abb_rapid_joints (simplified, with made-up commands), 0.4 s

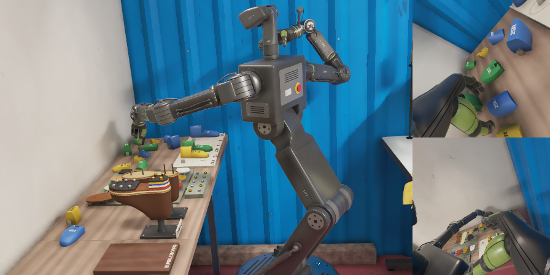R joints 131 117 -57 139 -21 71 -116, 130 -208 486, -11 91 -40, 98 15 8, 96, tips 15 -12 123, 21 106 124, 4 106 125, -13 107 122, -28 104 102. L joints 72 30 -79 56 81 -44 -33, 677 192 56, 20 17 -97, -63 78 1, 62, tips 15 -8 124, 23 -85 125, 6 -85 126, -10 -40 67, -22 -39 60. Torso joints 459. Base. Camera -924 1642 694, 60 -74 -29, -79 -61 -9
T_ROB_R: MoveAbsJ [130.8,117.3,-57.1,138.6,-21.3,71.5,-116.2], v10, fine, tool0;
T_ROB_R: g_MoveTo 96.0;
T_ROB_R: Set_thumb [15.0,-12.1,123.1];
T_ROB_R: Set_index [21.1,105.7,124.2];
T_ROB_R: Set_middle [4.0,106.3,125.3];
T_ROB_R: Set_ring [-12.5,106.7,121.6];
T_ROB_R: Set_little [-28.1,104.4,102.2];
T_ROB_L: MoveAbsJ [72.5,29.8,-78.9,56.4,81.4,-44.4,-32.5], v10, fine, tool0;
T_ROB_L: g_MoveTo 62.1;
T_ROB_L: Set_thumb [15.0,-8.2,124.2];
T_ROB_L: Set_index [23.4,-85.4,125.3];
T_ROB_L: Set_middle [6.1,-85.2,125.6];
T_ROB_L: Set_ring [-9.9,-40.1,66.5];
T_ROB_L: Set_little [-21.6,-39.1,59.9];
Set_torso [458.7];
Set_base [0.0,0.0,0.0];

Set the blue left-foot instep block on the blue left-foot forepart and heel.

T_ROB_R: Set_thumb [14.9,-12.0,123.1];
T_ROB_L: MoveAbsJ [69.1,28.1,-78.3,53.3,81.2,-41.2,-35.0], v100, fine, tool0;
T_ROB_L: g_MoveTo 61.9;
T_ROB_L: Set_thumb [14.9,-8.5,124.2];
T_ROB_L: Set_index [23.5,-85.2,125.2];
T_ROB_L: Set_middle [6.1,-85.1,125.6];
T_ROB_L: Set_ring [-9.9,-40.0,67.0];
T_ROB_L: Set_little [-21.5,-39.1,60.0];
